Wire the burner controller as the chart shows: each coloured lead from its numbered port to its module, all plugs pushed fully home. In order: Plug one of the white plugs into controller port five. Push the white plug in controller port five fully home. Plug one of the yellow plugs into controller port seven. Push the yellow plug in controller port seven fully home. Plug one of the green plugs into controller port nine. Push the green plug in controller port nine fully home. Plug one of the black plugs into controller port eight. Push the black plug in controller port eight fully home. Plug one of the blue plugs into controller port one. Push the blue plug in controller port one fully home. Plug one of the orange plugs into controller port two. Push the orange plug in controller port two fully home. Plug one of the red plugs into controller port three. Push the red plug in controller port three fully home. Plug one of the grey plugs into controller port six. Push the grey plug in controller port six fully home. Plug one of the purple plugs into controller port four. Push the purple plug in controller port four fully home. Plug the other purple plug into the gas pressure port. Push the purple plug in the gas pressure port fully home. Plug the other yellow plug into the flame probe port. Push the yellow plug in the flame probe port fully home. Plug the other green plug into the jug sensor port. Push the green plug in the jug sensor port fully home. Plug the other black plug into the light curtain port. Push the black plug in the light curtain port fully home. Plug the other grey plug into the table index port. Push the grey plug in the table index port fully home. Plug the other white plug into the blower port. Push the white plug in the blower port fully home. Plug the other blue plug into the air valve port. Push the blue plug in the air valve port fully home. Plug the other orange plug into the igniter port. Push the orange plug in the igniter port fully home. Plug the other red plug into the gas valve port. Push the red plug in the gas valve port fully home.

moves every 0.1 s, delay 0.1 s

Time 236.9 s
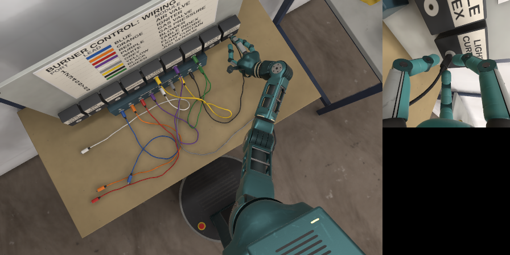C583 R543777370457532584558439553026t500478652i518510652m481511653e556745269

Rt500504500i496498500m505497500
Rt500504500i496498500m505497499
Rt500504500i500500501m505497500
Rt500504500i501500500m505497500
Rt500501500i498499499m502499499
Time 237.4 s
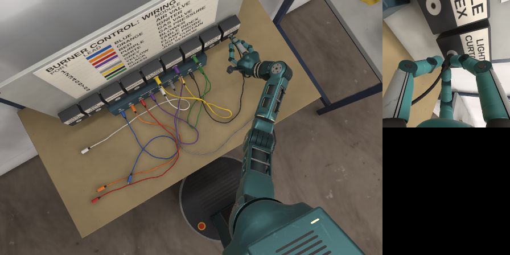C583 R543778370457532584558439553014t500485652i514508653m488507653e556745269

Rt500509495i486492492m512493492
Rt500516491i477487486m520488485
Ri477487485m521488485
Rt500515492
Rt500517490i475486483m523487483
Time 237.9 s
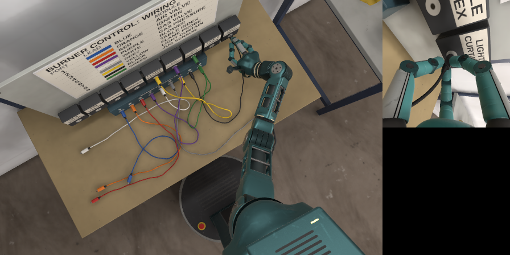C583 R542778370457532584558438553009t500487651i513507652m490506652e556745269

R500501500t500520488i471483479m526485480
R500500501498498499500i471483478m527485479
R499500503497497498500t500520488m527485479
R498500505m527485479
R496501507
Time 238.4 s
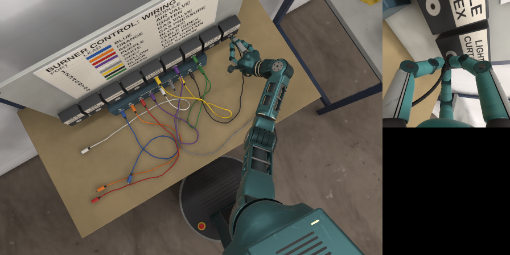C583 R542778371455534583556439556009t500488651i513507652m491505651e556744271

R495502509
R494502510
R493502511
R493502512
R493502511i472484479m527486479
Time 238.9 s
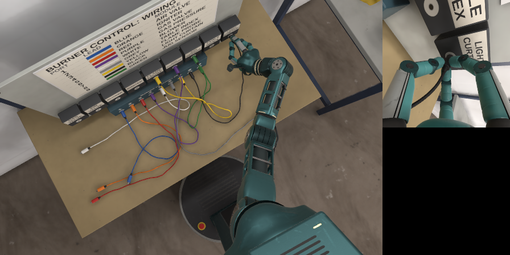C583 R542778372455534583556439556008t500488651i513507651m491505651e556742273

R495502508
R497502503
R501502498
R501502497
hold
